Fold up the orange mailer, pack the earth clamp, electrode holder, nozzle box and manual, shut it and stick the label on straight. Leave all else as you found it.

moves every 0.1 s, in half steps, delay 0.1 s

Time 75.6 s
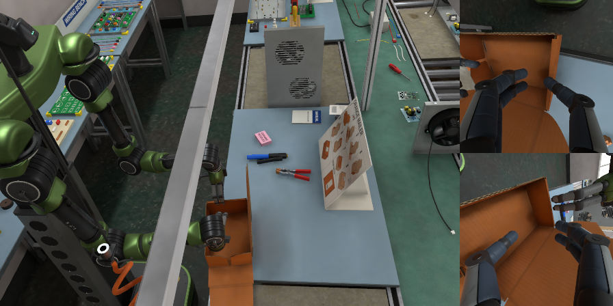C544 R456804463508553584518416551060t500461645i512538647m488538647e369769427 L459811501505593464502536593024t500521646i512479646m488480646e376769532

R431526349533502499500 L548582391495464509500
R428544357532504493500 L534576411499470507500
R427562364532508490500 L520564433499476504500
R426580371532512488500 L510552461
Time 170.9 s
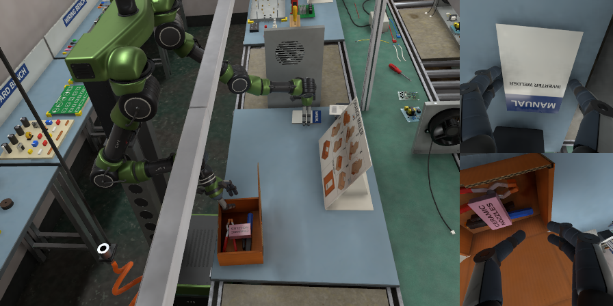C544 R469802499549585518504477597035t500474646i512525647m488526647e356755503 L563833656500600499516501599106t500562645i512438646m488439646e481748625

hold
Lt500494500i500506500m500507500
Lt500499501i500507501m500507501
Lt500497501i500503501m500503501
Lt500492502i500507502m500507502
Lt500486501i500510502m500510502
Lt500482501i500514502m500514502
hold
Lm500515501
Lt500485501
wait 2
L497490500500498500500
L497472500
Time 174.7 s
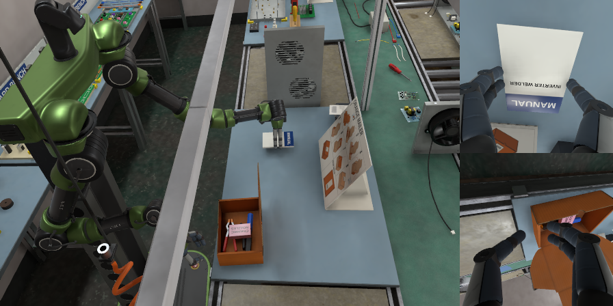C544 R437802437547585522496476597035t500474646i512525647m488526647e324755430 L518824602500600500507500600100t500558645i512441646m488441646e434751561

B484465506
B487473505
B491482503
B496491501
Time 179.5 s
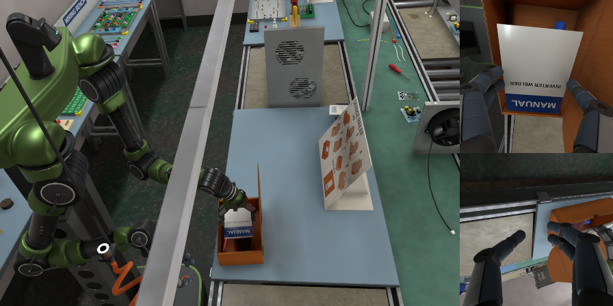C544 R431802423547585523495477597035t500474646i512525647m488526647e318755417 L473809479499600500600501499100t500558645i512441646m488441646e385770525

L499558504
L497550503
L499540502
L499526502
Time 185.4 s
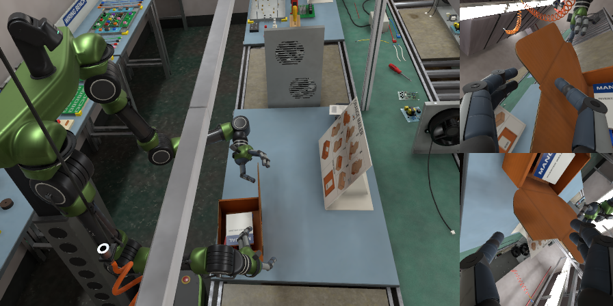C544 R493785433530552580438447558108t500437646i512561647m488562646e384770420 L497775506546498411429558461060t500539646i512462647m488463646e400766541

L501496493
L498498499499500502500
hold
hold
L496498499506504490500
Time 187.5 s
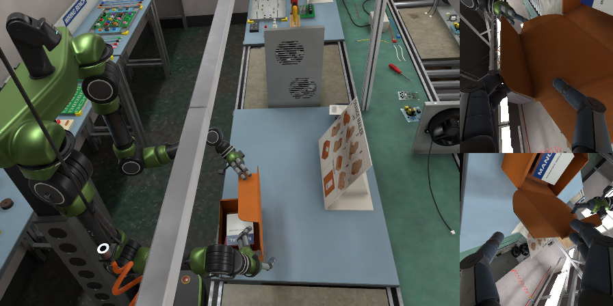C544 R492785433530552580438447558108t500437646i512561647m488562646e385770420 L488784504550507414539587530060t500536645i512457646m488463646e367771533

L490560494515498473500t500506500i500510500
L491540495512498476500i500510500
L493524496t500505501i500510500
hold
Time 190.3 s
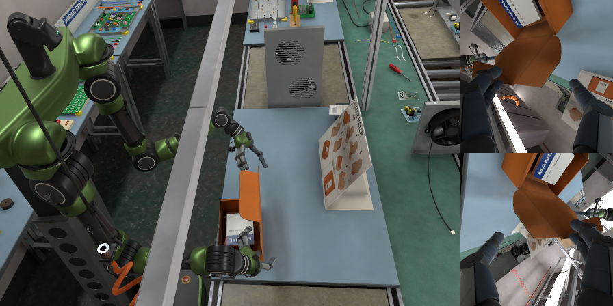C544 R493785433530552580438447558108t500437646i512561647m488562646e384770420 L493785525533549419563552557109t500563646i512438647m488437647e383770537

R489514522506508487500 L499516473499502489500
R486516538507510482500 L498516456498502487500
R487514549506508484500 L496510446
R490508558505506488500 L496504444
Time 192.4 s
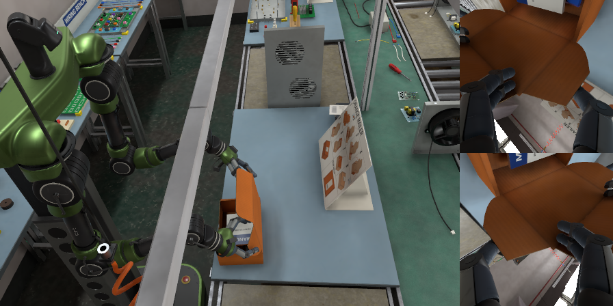C544 R484786447571545554480439577078t500447645i512543647m488542646e357770422 L486786511568545442525560576076t500551646i512458647m488458647e360771535

R483498517523536498500t500533496i500482498m500481498 L480498483479462497500t500468495i500518498m500518498
R486500517524532499500 L484498481476466501500t500472492i500522495m500522495
R489500519528530501500t500495501i500505501m500506501 L487500481472470502500t500481495i500517497m500517497
R492500522536524501500t500487503 L491500479465476504500t500490499i500509499m500509499
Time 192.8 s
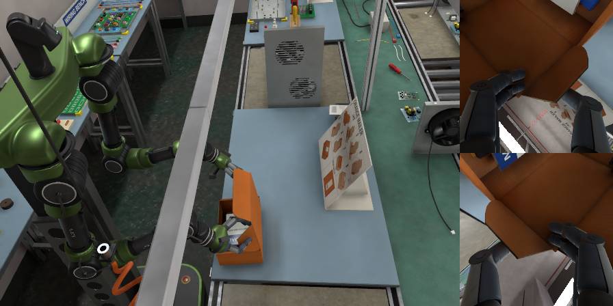C544 R482786449580539545493431572036t500473643i512527645m488525645e354770420 L484786510578539451511568573027t500522641i512478644m488478644e355770536

R493502523541518504500t500484503 L491502477456480505500t500520506i500483504m500483504
R493502520541512504500t500490501m500507500 L493502478456486505500t500526505i500478504m500476503
R493500515531506503500m500505500 L493502484468492504500t500527503
Rt500494500 Lt500517500m500489500
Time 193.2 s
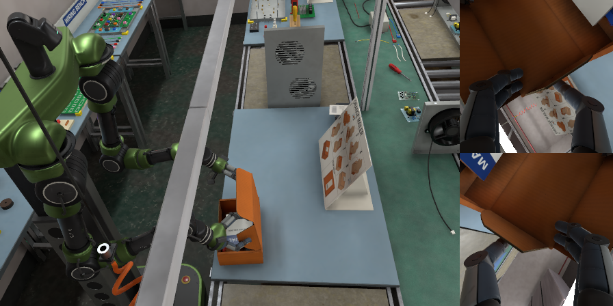C544 R482786452585530544501417555065t500456646i512538647m488538647e351769419 L483786506583530452502583555060t500542646i512465647m488465647e353769537

Rt500504500i500496500m500495500 Lm500494500
R499502502503500500500t500513499i500491499m500489499 Lm500496500
Rt500524496i500484497m500482497 Lt500499500
Rt500504499i500503500m500503500 Lt500496500
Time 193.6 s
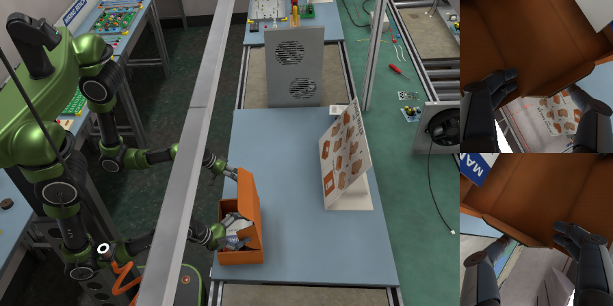C544 R481787452585529545501415553057t500459646i512533646m488532646e351769419 L483786506583529452501585553072t500551646i512462647m488461647e352769537

Rt500499500 L498498499t500494500
R497498500500500500500t500493501 L497498500500500500500t500492500m500499500
Rt500495501 Lt500491500
Lt500490499m500501500
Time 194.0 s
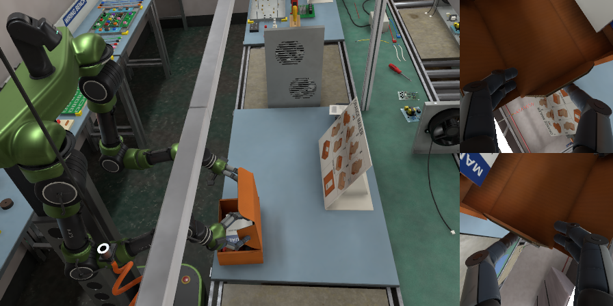C544 R481786452585529544501415553059t500461645i512537647m488537646e351769419 L483786506583529452501585553069t500547646i512462647m488459647e352769537

Rt500497500 Lt500490499
Lt500490499
Rt500499500 Lt500491500m500501500
Lt500492500m500502500
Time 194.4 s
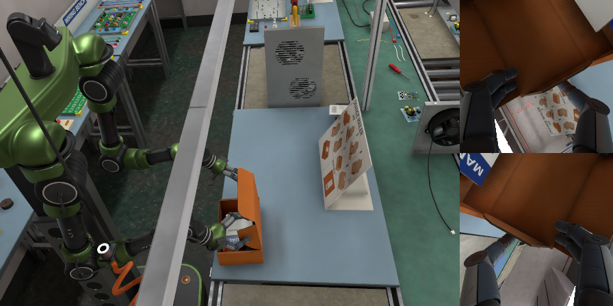C544 R481787452585529544501415553062t500459645i512537647m488537646e351769419 L483786506583529452501584553062t500540645i512462647m488460647e352769537

R497498503504500501500t500501500 L498498496496500499500t500493500
R498498506507500501500 L500498494493500499500
R498498506508500499500t500502500 L499498492490500499500
R498498506508500499500 L500498494492502501500
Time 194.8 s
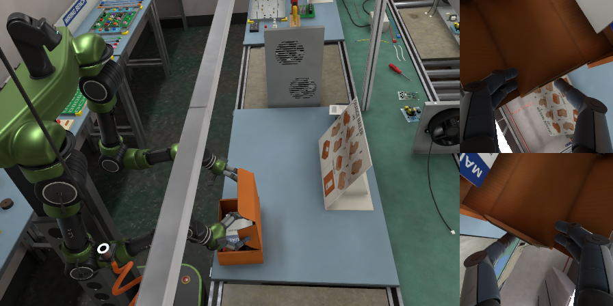C544 R481786453585528545502414551062t500459645i512537647m488538646e351769419 L483787506583528452501586551059t500538645i512462647m488462647e352769537

L500498494
Rt500503500
L498498496497500500500t500497500
hold
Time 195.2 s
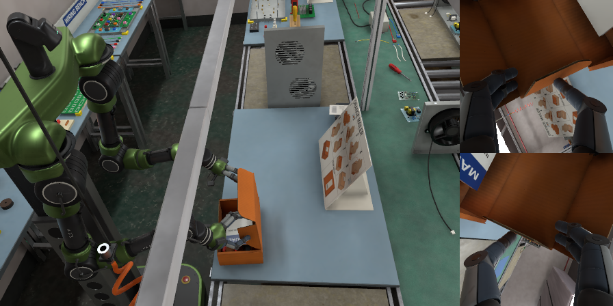C544 R481786453585527546502413549061t500459646i512537647m488538646e351769419 L483787505583527451501587549058t500537645i512462647m488462647e352769537

Rt500503500
Rt500504500 Lt500498500
Rt500501500i500504500m500503500 L498498499t500500499i500498500m500498500
R496496489t500492500i500511500m500510500 L498494512t500510500i500490500m500489500
R495492472t500490500i500510500m500510500 L497492529t500512500m500486500
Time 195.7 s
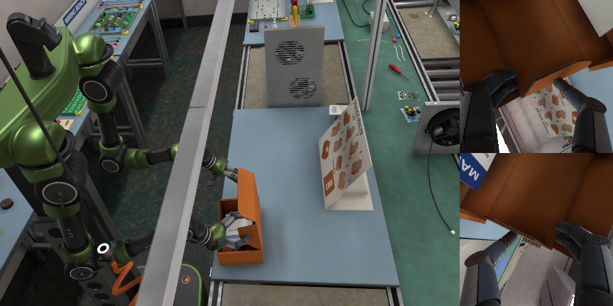C544 R481786453585527546502413549062t500460646i512539647m488539646e351769420 L483787505583527451501587549059t500538645i512461647m488462647e352769537

R492490454t500490500 L496490544t500513500m500486500
R493488444t500493500 L496488554t500509500m500490499
R492488441 L495488559t500506500
R493488444 L496488557t500502500m500495499
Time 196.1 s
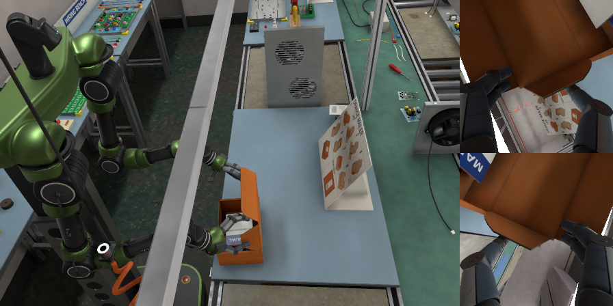C544 R481785446585527546501413549082t500449646i512547647m488547646e349769422 L483785512583527451501587549084t500551645i512453647m488448647e351769534

R493492459t500502500 L496492541t500494500i500503500m500503500
R495494478t500503500 L498494524t500486500i500508500m500511501
Lt500499500i500499500m500503501
Lt500502500m500503500
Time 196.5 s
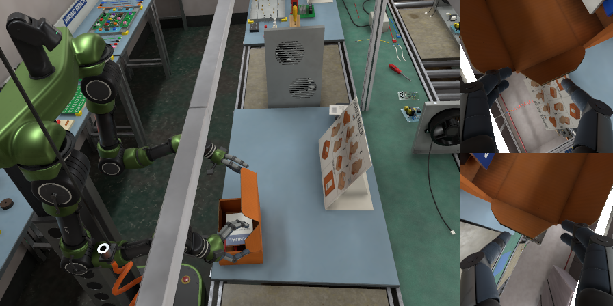C544 R480784440585527546502413549081t500449646i512548647m488547646e348768424 L482784518583527451501587549078t500547646i512455647m488449646e351769533

hold
hold
hold
R507494495499496507500 L509498505501510508500
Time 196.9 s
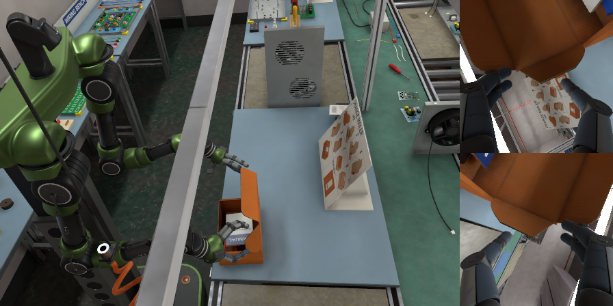C544 R480784440585527546502413549080t500451646i512548647m488547646e348768424 L482784519583527451501587549080t500549646i512452647m488452646e351769533

R518490489500490516500 L521496513501522514500
R530478481499482528500 L534490521502540523500
R536468476497474537500 L542482525504552527500
R529450475491468542500 L541464517512540532500
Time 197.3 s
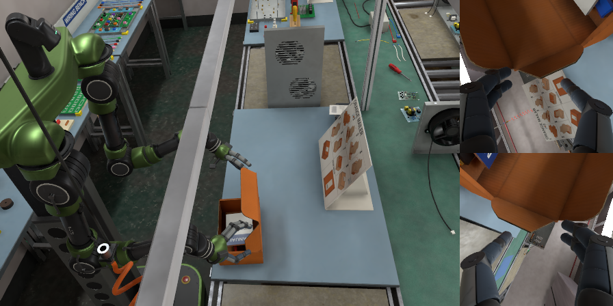C544 R484781437577537552508414550080t500451646i512548647m488548646e360771424 L486783521570535438500587549080t500549646i512452647m488452646e366771533

R520442483485464542500 L534450503524518534500
R523452501478478532500 L521448484531490529500
R530472520474492518500 L510458469530472520500
R528492535478502505500 L501478456522472511500
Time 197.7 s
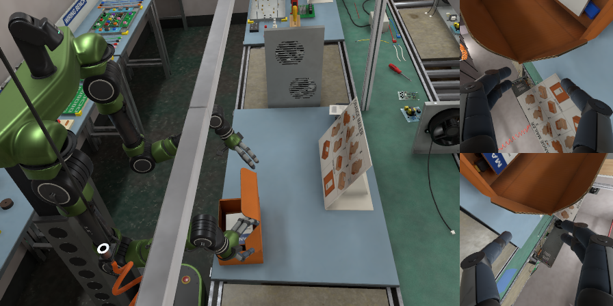C544 R488775437560556557517422560080t500451646i512548647m488548646e381771423 L491777520561555442487578561080t500549646i512452647m488452646e382771535

R519502542 L497496451
R511510543494504498500 L498504462
R505512541
R501508530
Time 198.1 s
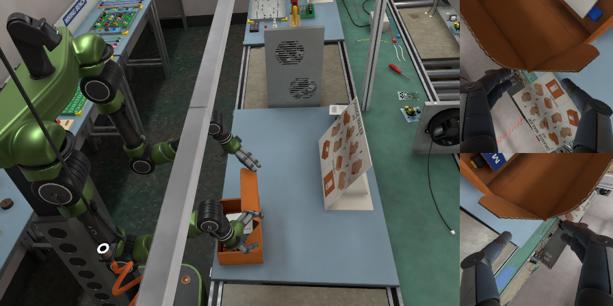C544 R491776443562559552518425564080t500451646i512548647m488548646e384770424 L491776514564559450481575564080t500549646i512452647m488452646e383770533

hold
R498500506500500500500
hold
hold
hold
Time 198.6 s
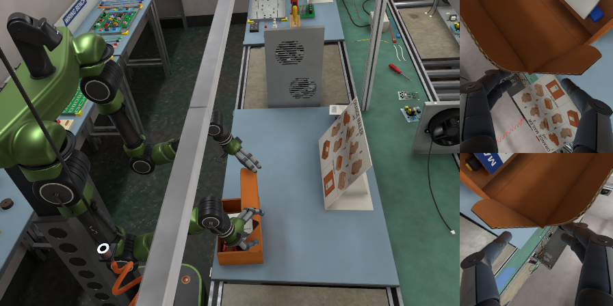C544 R491777445562559552518425564080t500451646i512548647m488548646e383770424 L491777514564559450481575564080t500549646i512452647m488452646e383771533

R482510503509500505500 L481510497490500505500
R465522507521500510500 L467520493478502510500
R454528511535500514500 L458528491463506516500
R453528512550496516500 L458530488450512518500
R460528516559488517500 L462530486442518516500
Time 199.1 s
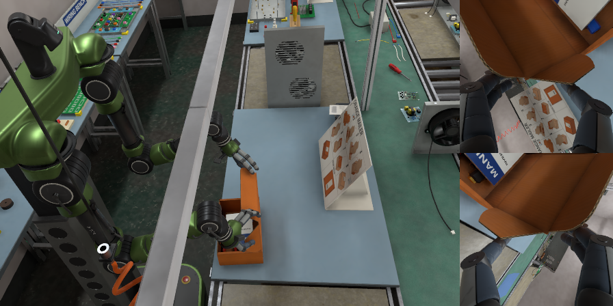C544 R486780447559556559522419555080t500451646i512548647m488548646e378771423 L487780512560555442478581554080t500549646i512452647m488452646e379771534

R467528517563480512500 L466530484436524511500
R470528517558470502500 L466528484442530500500
R468528512546464492500 L462528489454536489500
R457530508529456478500 L454530492471544475500
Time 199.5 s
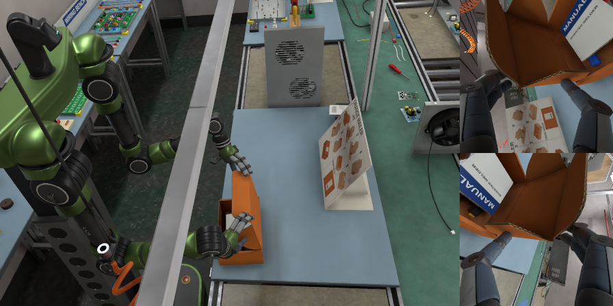C544 R481784450547536581522407528080t500451646i512548647m488548646e376771423 L481784509547535419479594528080t500549646i512452647m488452646e376771535

R449532504513450466500 L447534497487550466500
R443540502501448456500 L443542499501554456500
R442546500491448453500 L445546500511554454500i500501500
R445552500479452451500 L446552501520548452500
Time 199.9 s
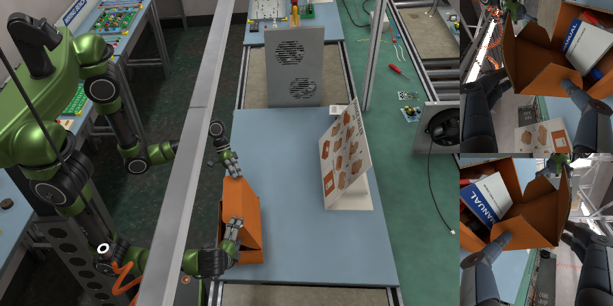C544 R473790451528522593498403524080t500451646i512549647m488548646e373771423 L473790508528521406504597523081t500549646i512451647m488452646e373771535

R449554498471456451500 L449554504529538451500t500499500i500502500
R454552498467468456500t500500499i500499500 L456550505532528456500
R461544496469478463500 L462542504531518463500
R473528498478488476500 L476528503521512476500
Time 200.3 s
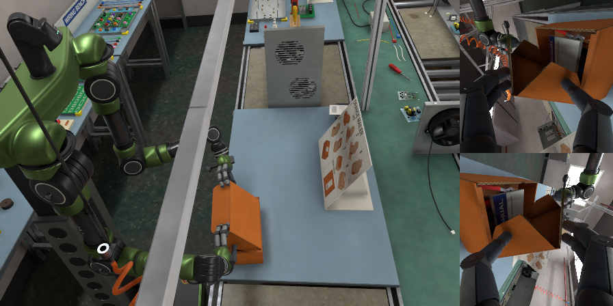C544 R465797451514529595469410532081t500450646i512549647m488548646e368771424 L466798509515528405532589532081t500549645i512451647m488452646e369771533

R486514498t500501500 Li500502500
hold
Rt500500501 Lm500501501
hold
